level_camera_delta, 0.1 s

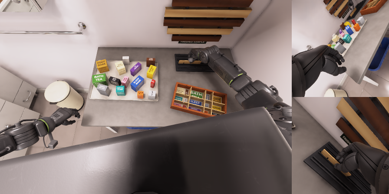R 287 647 548, -2 100 7, -8 -8 99, 12, tips 13 27 104, 19 51 106, 5 52 106, -8 34 56, -18 33 50. L -332 587 148, 4 99 9, -44 10 -89, 12, tips 13 -26 105, 20 -52 105, 6 -51 105, -9 -34 56, -18 -33 50. Base. Head -12 66. Camera 728, 0 91 41, 100 0 0

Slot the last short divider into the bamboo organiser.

R502511521500513499499t500500500i500500500m500500500r500500500l501500499 L500500500500500500499t500500500i500500500m500500499r500500500l500500500 B500500500 E500500
